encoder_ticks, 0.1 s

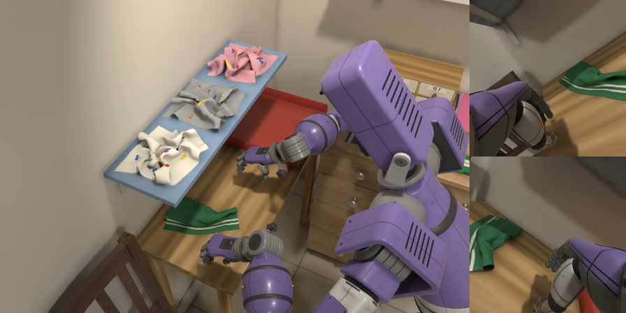R joints 85 40 -66 124 21 -89 70, 528 -90 83, 18 0 -98, 98 0 18, 60, tips 15 9 124, 21 84 125, 4 84 125, -13 84 122. L joints 67 64 -54 135 19 -76 71, 483 215 67, 20 2 -98, -98 -7 -20, 24, tips 15 -28 124, 21 -66 125, 4 -66 125, -12 -67 122. Torso joints 343. Base. Camera 117 732 1168, 34 -59 -73, -89 -46 -4
3016,2501,1297,3458,2282,1040,2845,60,15,9,124,21,84,125,4,84,125,-13,84,122,2813,2779,1438,3587,2263,1186,2855,24,15,-28,124,21,-66,125,4,-66,125,-12,-67,122,343,0,0,2048

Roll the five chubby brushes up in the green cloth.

3019,2451,1293,3429,2263,994,2874,59,15,10,124,21,83,125,4,85,125,-13,83,122,2809,2794,1442,3590,2269,1203,2854,23,15,-28,124,21,-66,125,4,-66,125,-12,-67,122,343,0,0,2048
